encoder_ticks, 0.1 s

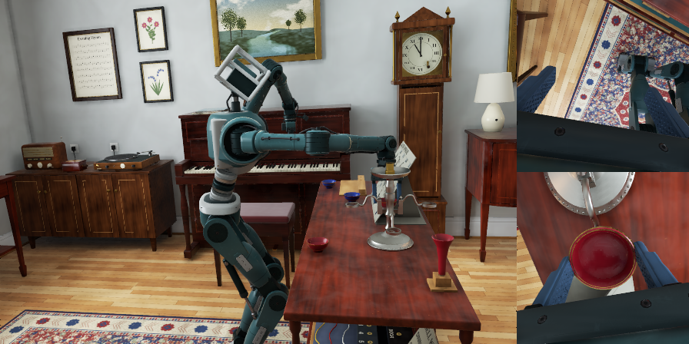R joints 92 39 -101 67 -93 89 -49, 567 -331 119, -5 -18 -98, -97 24 0, 73. L joints 153 -16 132 127 40 53 -72, 299 379 244, 0 -1 -100, -6 -100 1, 110. Torso joints 386. Base. Camera 50 -1879 592, 3 98 -21, 100 -4 -6
3091,2495,904,2805,991,3059,1492,73,3787,1862,3550,3498,2502,2649,1225,110,386,0,0,2048

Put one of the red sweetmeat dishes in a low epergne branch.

3091,2495,904,2806,991,3059,1493,88,3787,1862,3550,3498,2502,2649,1225,110,386,0,0,2048
